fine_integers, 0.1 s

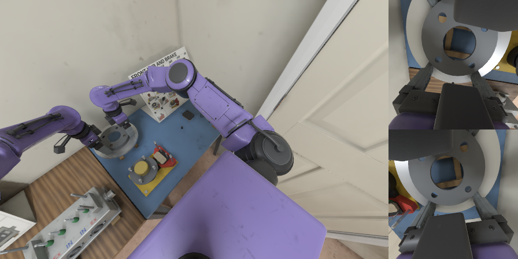R 615 -73 107, 0 5 -100, 100 7 0, 94. L 606 53 108, 0 -5 -100, -100 -7 0, 94. Base. Head -46 56. Camera 103 -50 659, 39 -40 -83, -72 -70 0
61546,-7343,10676,-21130,-22702,-576,9400,60641,5292,10755,22710,-21167,589,9400,0,0,0,-7999,9817

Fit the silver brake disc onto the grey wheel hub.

56306,-5973,14615,-20916,-22325,-1133,9400,55657,3568,14640,22456,-20933,1189,9400,18,0,-4,-7979,9808
